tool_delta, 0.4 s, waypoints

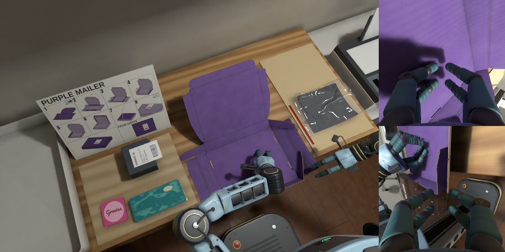R 488 960 206, -71 64 -28, 59 77 24, 27, tips 18 -22 131, 19 21 131, -19 22 131, -19 -23 131. L 283 1007 260, 8 84 53, 11 -54 83, 12, tips 19 14 131, 19 -14 131, -19 -14 131, -19 14 131. Base. Camera 1030, 0 93 38, 100 0 0

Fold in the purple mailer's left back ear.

R528489468489500500489t500505499i500493498m500492498r500508498 L507515476503501497513t500500500i500488503m500488503r500500500 B500500500
